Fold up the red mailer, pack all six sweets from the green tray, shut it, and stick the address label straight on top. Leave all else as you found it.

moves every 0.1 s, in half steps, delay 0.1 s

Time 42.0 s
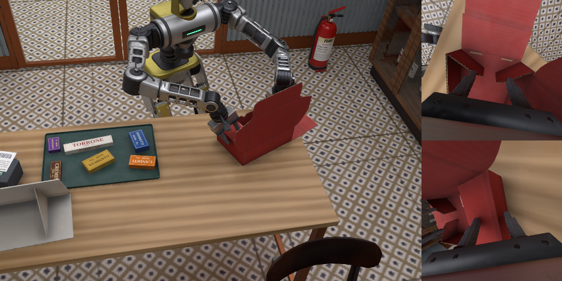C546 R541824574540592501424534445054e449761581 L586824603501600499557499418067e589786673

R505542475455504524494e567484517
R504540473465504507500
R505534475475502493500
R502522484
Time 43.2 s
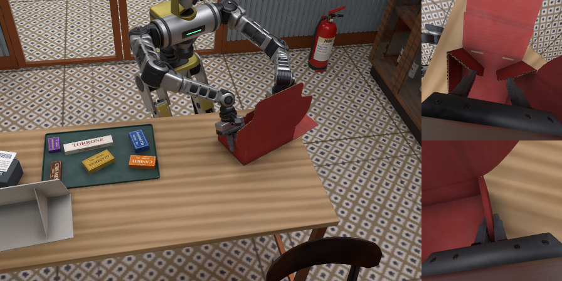C546 R543834567522589460420494441011e464757585 L586824603501600500557499418067e589786673

R501504492487502510500
hold
R501502494492502503500
R501500494499502494500
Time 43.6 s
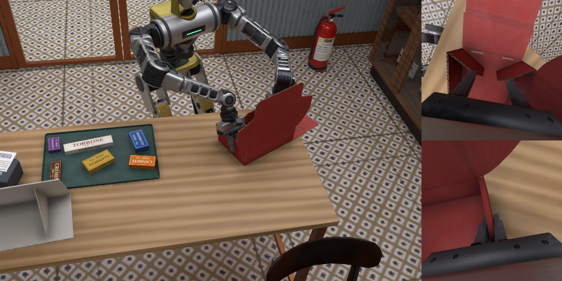C546 R543834567522589460420493440011e465756585 L586824603501600500557499418067e589786673

R499500494503504490500
R499498492503504490500
R499496492503502492500
R501496494
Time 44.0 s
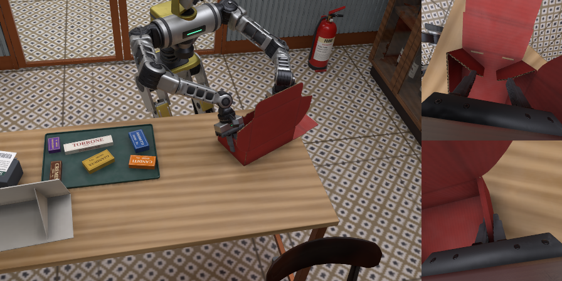C546 R543834567528589464419501441009e461758584 L585824603500600499557499418066e589786673

hold
hold
R501506496499500496508
R499516496496500499500
R499526496
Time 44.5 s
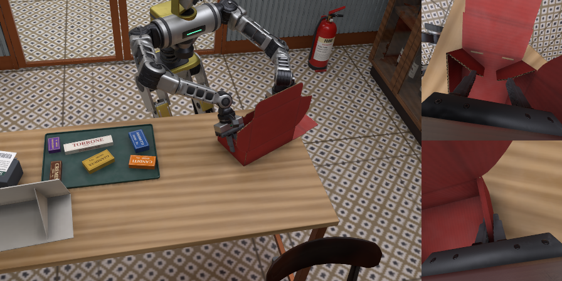C546 R543834566528588463419501441009e461758584 L585824603500600499557499418066e589786673

R499534496
R497532496
R497532496502502502500
hold
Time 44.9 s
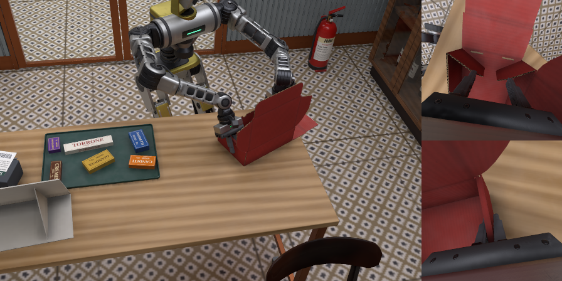C546 R543836566528588462419500441009e462759584 L585824603500600499557499418066e589786673

hold
hold
R499528496500502500490 L518484516
L532450528502504502500e530460524
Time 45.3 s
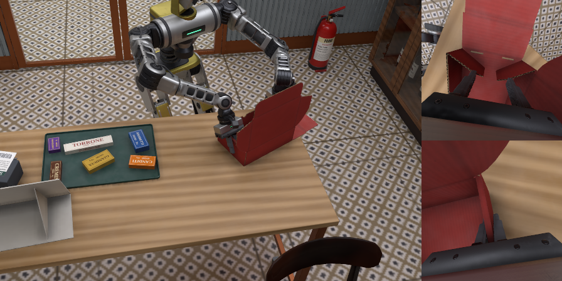C546 R543836566528588462419500441009e462759584 L586823603500600499557499418066e589786673

R499528496 L526450529500524502500e534448528
R499526496 L511476523503548504460e523464523
R499516496 L503494522505560505460e517476520
R495506497 L503496524505562505460e515480522
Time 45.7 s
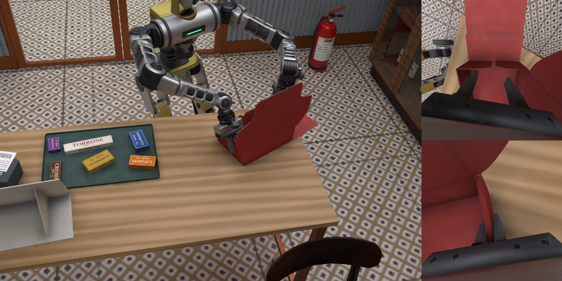C546 R543836566528588462419500441009e462759584 L590815610499600501536502407043e594778678

R481504491 L502496528503562506472e515488522
R464504487 L502500530503562506500e515490522
R456504486e461492493 L504500528503564506500e513482518
R453504484 L505500523503564506500e510482515
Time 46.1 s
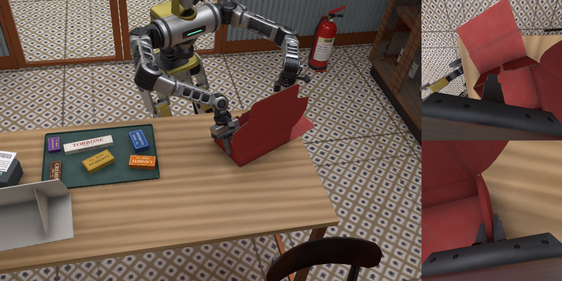C546 R538836565527588462419500442009e458758583 L591815616496600505489504401000e598775683

R454504486 L509502519503562506500
R454504486 L510504517503562506500
R453504484 L512504514503562506500
R453504484 L514506512505562505500e503486506
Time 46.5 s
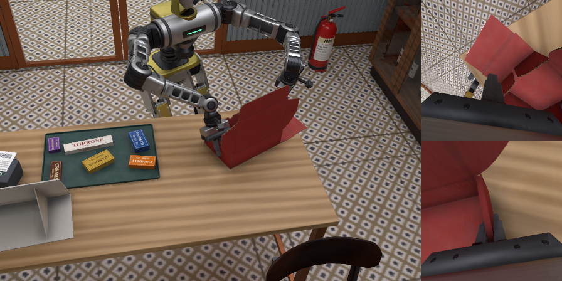C546 R528836562527588462419500442009e449757582 L592815620495599509445505417000e599773686

R454504486 L516508510505562505500e502478502
R458506488 L518510510503560506500
R473514492 L527530518501542504500
R490522497e498504498 L538558529500522502500
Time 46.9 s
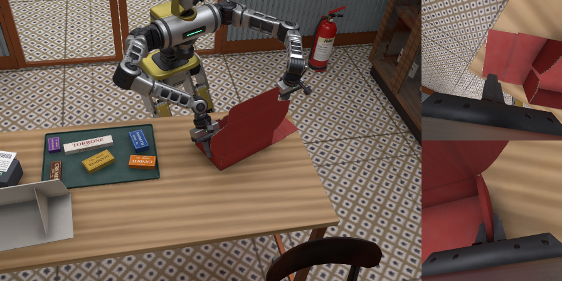C546 R519836559527588462419500442009e439757582 L596817622496599514414504449000e600770686

R496524499 L545578530
L540582525
L524554515
L511518505
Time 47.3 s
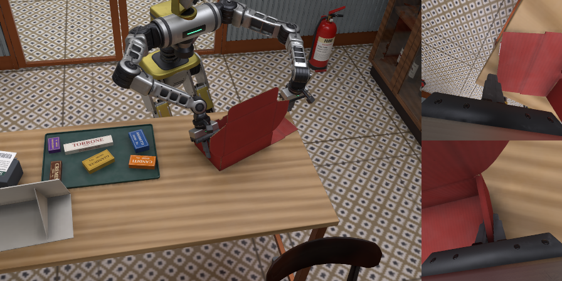C546 R519836559527588462419500442009e439756582 L604831628496599514411503454000e602776692

hold
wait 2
L499500496
L497498494
hold
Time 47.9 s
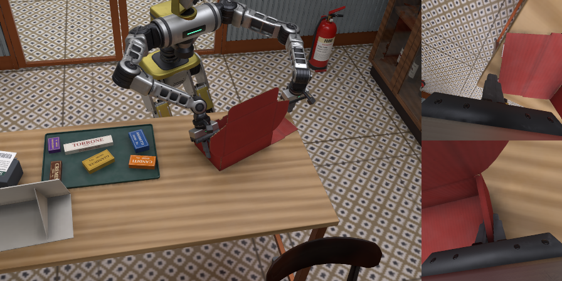C546 R519836559527588462419500442009e439756582 L605833629497599514411503454000e602777693

hold
hold
hold
L502528498
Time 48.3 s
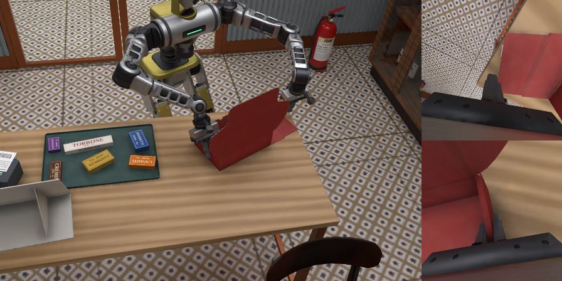C546 R519836559527588462419500442009e439756582 L605833629497599514411503454000e602777693

L502552498
L502548500502498500500
L500526498
L491512491500500500500
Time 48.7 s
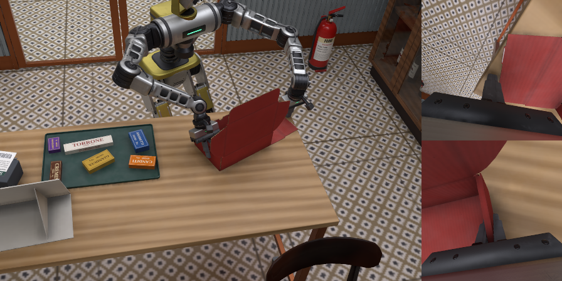C546 R519836559527588462419500442009e439756582 L605841629497599514412504453000e602781692

L484504484496500501500
L482498484484500502500
L491492491469500506500
L491488493453500513500
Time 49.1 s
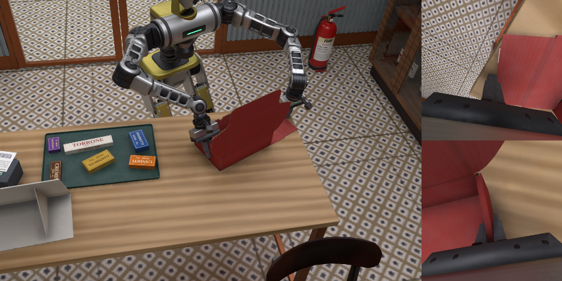C546 R519836559527588462419500442009e439756582 L603841627496600506412500452000e602781694

L491488491446496516500
L489488491444488520500
L486488490445480524500
L484488488449474527500
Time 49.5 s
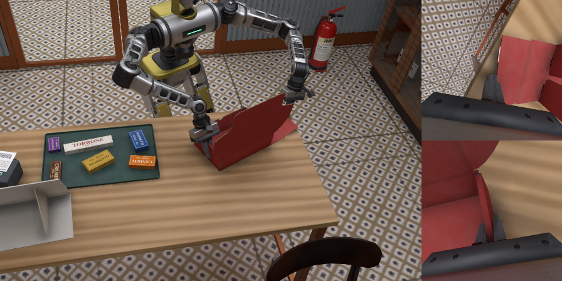C546 R519836559527588462419500442009e439756582 L603839627486593467417471452000e606784714

L478486485456472532500e495508567
L469486478467486541500
L460488473478502543500
L462484471485510538500
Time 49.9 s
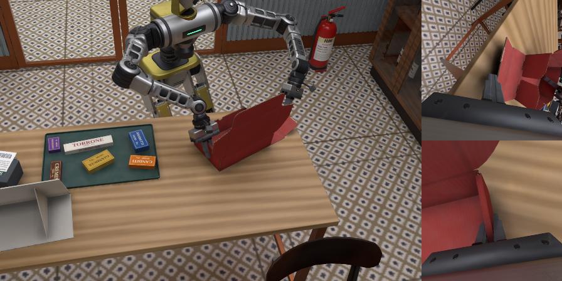C546 R518836559527589462419500442009e438756582 L598836624471575440436438454000e605787728

L470476476490510530500
L473472478495508521500
L475470479496508517500
L468472474495506511500
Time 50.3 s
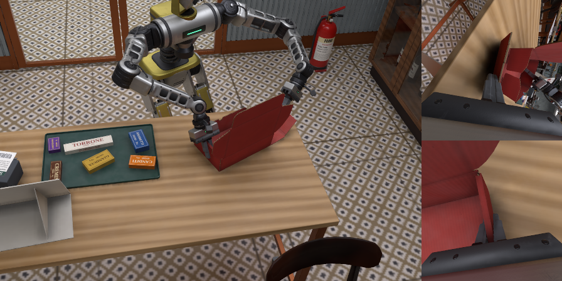C546 R518836559527589462419500442009e438756582 L593830621454564438447424461000e605790725

L464480473497502506520
L470480476499500504500
L475480479499500504540
L473478478497500505525
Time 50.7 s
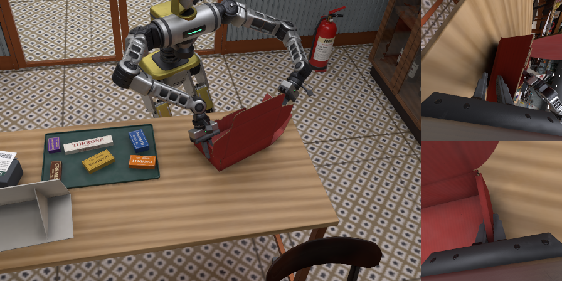C546 R518836559527589462419500442009e438756582 L587825616450560438451421464034e604791722

L468478474497500505522e502494484
L461484469
L455488464502500498500
L448494459507500491500
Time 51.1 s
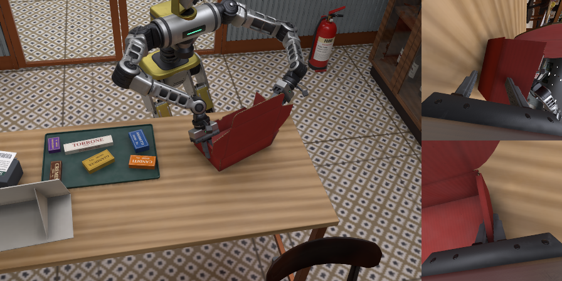C546 R518836559527589462419500442009e438756582 L579821610448558437453419465062e605790718

L443498455512502484500
L446508459519502475500
L455516466526500466496e493462420
L464520473534500457500e485450405
